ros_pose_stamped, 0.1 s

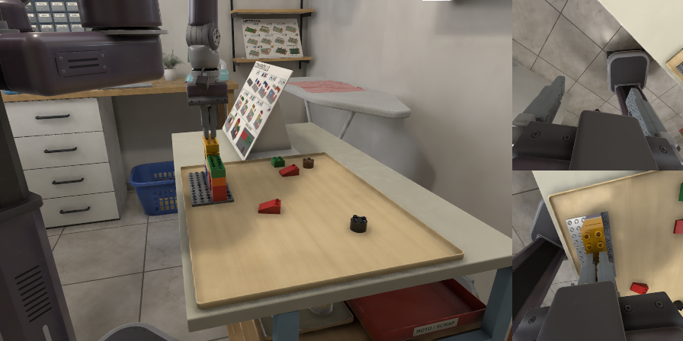R 315 -135 135, -1 0 -100, 70 -71 0, 7. L 411 263 311, -1 0 -100, -27 -96 0, 94. Base. Camera -341 -677 362, 79 49 -37, 52 -85 -2
right_pose: {position: {x: 0.3151, y: -0.1351, z: 0.1348}, orientation: {x: 0.925, y: 0.380, z: -0.005, w: 0.001}}
right_gripper: {position: 0.0070}
left_pose: {position: {x: 0.4106, y: 0.2625, z: 0.3111}, orientation: {x: 0.991, y: -0.137, z: -0.003, w: 0.001}}
left_gripper: {position: 0.0940}
base: {forward: 0.0000, left: 0.0000, turn_left: 0.000}

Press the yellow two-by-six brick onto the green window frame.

right_pose: {position: {x: 0.3152, y: -0.1355, z: 0.1281}, orientation: {x: 0.925, y: 0.380, z: -0.004, w: 0.001}}
right_gripper: {position: 0.0085}
left_pose: {position: {x: 0.4106, y: 0.2625, z: 0.3111}, orientation: {x: 0.991, y: -0.137, z: -0.003, w: 0.000}}
base: {forward: 0.0000, left: 0.0001, turn_left: 0.000}
